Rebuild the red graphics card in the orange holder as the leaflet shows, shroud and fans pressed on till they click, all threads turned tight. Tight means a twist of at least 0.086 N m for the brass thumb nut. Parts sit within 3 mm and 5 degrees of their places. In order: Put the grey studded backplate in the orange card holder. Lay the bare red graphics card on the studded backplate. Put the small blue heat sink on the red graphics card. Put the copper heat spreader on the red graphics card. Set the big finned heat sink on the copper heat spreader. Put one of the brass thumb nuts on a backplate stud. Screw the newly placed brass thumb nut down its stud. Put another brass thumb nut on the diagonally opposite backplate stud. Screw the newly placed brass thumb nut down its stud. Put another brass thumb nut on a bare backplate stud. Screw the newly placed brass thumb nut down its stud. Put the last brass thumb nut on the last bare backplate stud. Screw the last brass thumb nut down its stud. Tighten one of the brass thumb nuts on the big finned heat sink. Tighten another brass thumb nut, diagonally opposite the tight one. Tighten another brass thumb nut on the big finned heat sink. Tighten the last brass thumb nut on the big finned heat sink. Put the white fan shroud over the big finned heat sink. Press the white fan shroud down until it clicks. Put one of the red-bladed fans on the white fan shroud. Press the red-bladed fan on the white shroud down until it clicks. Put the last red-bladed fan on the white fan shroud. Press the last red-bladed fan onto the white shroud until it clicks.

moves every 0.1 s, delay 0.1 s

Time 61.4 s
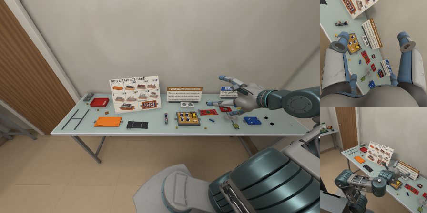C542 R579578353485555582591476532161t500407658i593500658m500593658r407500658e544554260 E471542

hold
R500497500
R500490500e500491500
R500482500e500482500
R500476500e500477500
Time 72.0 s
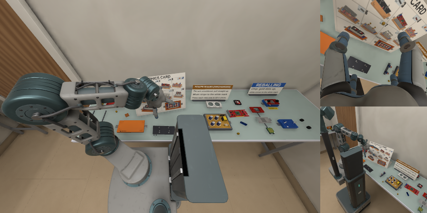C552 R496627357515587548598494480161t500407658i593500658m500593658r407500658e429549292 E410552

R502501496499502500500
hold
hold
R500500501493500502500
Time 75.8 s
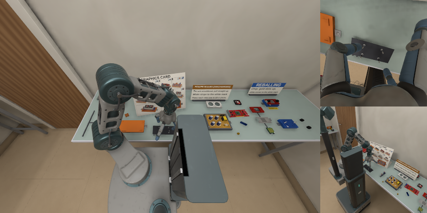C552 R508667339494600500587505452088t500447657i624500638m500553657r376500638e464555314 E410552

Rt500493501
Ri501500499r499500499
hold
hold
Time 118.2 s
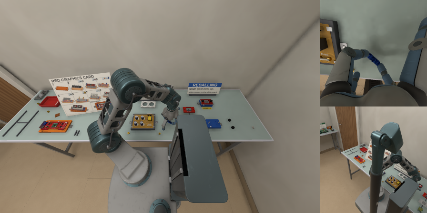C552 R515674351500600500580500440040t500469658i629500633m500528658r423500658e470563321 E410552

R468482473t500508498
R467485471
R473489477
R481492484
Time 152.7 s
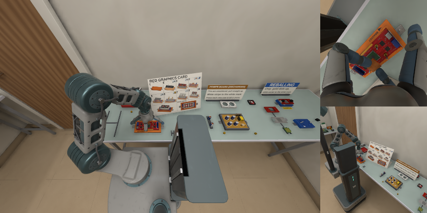C552 R475676346500600500500500600021t500481627i614500646m500521627r386500646e447558307 E410552

R500511499500498499500
R500515499
R500516499
R500513500
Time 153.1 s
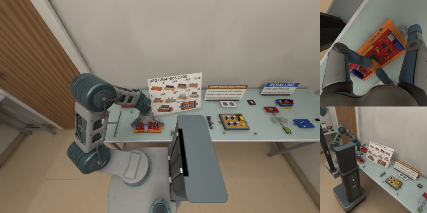C552 R475681346500600499498501600021t500481627i614500646m500521627r386500646e448559309 E410552

R499510500
R500508500501500500500
R500506500
R500503500
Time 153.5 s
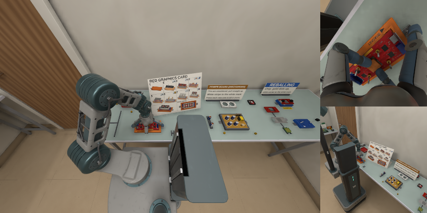C552 R475685346500600500498500600021t500481627i614500646m500521627r386500646e450561311 E410552

R500501500i503500498r497500498
hold
Ri503500498r497500498
Rr498500498
Rt500501499i499500500m500499499r500500499
Rt500501500i499500501m500500501r501500501
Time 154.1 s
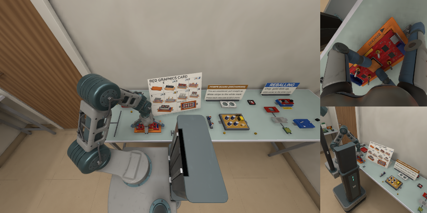C552 R475686346500600500498500600021t500481627i618500644m500520627r382500643e450562312 E410552

Rt500498500m500502500
Rt500495500m500505500
Rt500492500i502500499m500507500r499500499
Rt500494500i504500496m500505500r496500496
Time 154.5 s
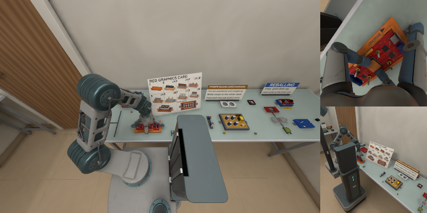C552 R475686346500600500498500600027t500478627i617500644m500523627r383500644e450562312 E410552

Ri505500495r494500495
Ri505500496
Rr496500497
Ri502500498
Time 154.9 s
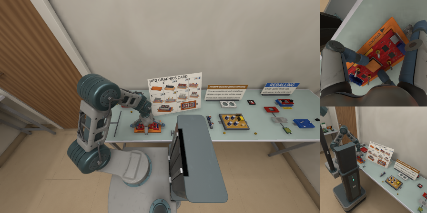C552 R475686346500600500498500600035t500473627i622500640m500527628r377500639e450562312 E410552

R500496500
R500487500i501500499
R500481500i501500499
R500480500
R500485500
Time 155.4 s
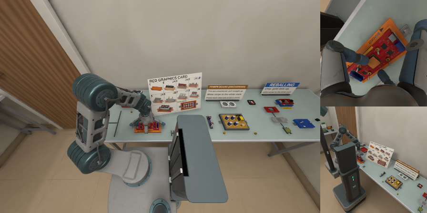C552 R475681346500600500498500600035t500473627i623500639m500527628r376500638e448559309 E410552

hold
R500498500
hold
hold
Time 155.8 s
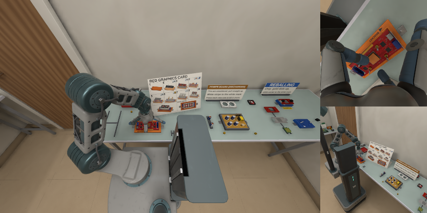C552 R475677346500600500498500600035t500473627i624500638m500527628r376500638e447558307 E410552

hold
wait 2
R500494500
R500487500
R500484500
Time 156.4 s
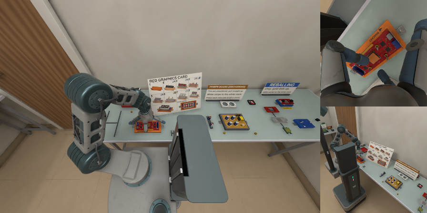C552 R475675346500600500498500600035t500473627i624500638m500527628r376500638e447557306 E410552

R500486500
R500492500
hold
hold
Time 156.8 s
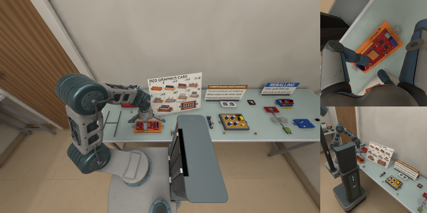C552 R475671346500600500498500600035t500473627i624500638m500527628r376500638e444555303 E410552

Rt500500501
Rt500493510m500507510
Rt500476525m500527526
Rt500455529m500551530
Rt500444518m500558519
hold
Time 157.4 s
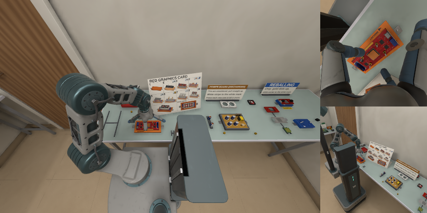C552 R475671346500600500498500600083t500449652i624500638m500551652r376500638e444555303 E410552

Rt500480499m500522499
Rt500493499
hold
Rt500499499i501500499m500501499r499500499
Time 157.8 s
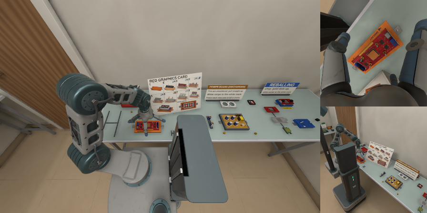C552 R475671346500600500498500600161t500407658i624500638m500593658r376500638e444555303 E410552

Rt500506502m500496501r503500503
hold
Rt500506502i501500499
Rt500506502m500496502r503500503
Rt500506502i501500499r503500503
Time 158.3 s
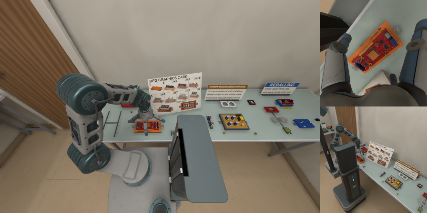C552 R475671346500600500498500600159t500412659i625500638m500590658r379500641e444555303 E410552

Rt500506501m500496501
Rt500506501i501500499m500496501r503500503
Rt500506501m500496501r503500503
Rt500506501i501500499m500496501
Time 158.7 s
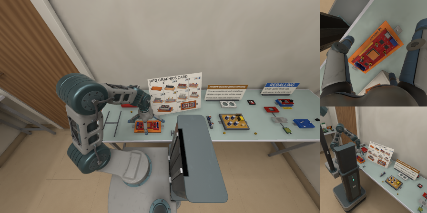C552 R475671346500600500498500600147t500420661i625500637m500586660r382500644e444555303 E410552

Rt500506501m500496501r503500502
Rt500506501i501500499m500496501r503500502
Rt500506501m500496501r503500502
Rt500506501i501500499m500496501r503500502
